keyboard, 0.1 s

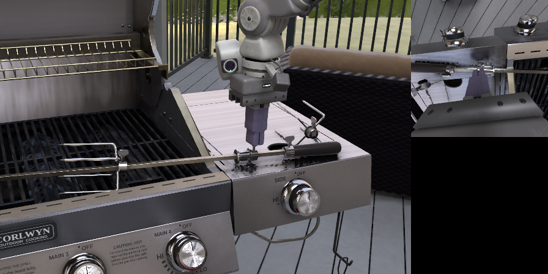R 102 368 888, 0 100 -1, -88 -1 -47, 2. Camera 419, 1 38 92, 100 -2 0

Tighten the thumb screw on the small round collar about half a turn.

> e12 x2
